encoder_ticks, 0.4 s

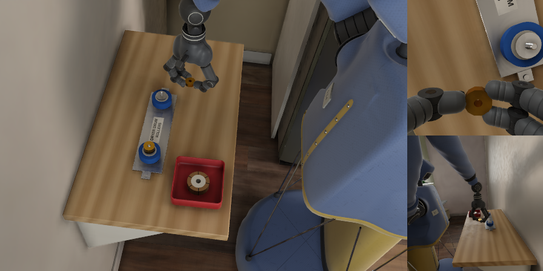R joints 137 31 -118 134 -61 27 -147, 526 -99 73, 0 0 -100, 93 -38 0, 17, tips 0 -20 158, 15 20 160, -15 19 160. Torso joints 507. Base. Camera 436 722 968, 3 -59 -81, -99 -13 6
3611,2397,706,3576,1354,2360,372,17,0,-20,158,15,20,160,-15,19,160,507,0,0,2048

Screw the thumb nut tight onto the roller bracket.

3589,2346,688,3464,1351,2381,258,3,0,-14,156,15,15,158,-15,15,158,507,0,0,2048
